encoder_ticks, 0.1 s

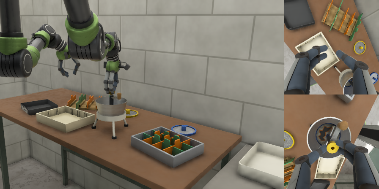R joints -50 33 62 -8 -65 -166, 485 244 202, -12 -10 -99, -79 -59 16, 21, tips 0 -18 145, 12 18 146, -12 20 146. L joints 54 -10 121 43 -78 103, 390 505 254, 28 26 -92, 92 -35 18, 22, tips 0 20 145, 12 -19 146, -12 -19 146. Torso joints 834. Base. Camera -127 -809 497, 58 77 -25, 80 -59 3
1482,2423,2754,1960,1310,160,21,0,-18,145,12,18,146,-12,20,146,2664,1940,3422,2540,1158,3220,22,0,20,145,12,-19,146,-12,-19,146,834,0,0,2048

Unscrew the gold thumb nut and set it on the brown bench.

1484,2422,2762,1971,1305,150,6,0,-2,138,12,6,141,-12,5,141,2663,1940,3423,2539,1158,3221,21,0,20,146,12,-19,147,-12,-19,147,834,0,0,2048
